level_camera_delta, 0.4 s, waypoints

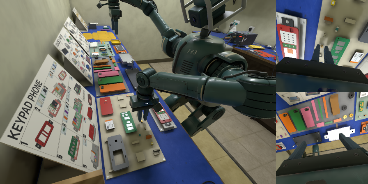R -141 200 944, 0 100 0, -30 0 95, 110. L 44 449 416, 0 100 1, -95 0 -30, 15. Base. Camera 480, 3 59 81, 100 -5 0

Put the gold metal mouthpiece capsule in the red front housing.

R500500500 L500512501500500500500
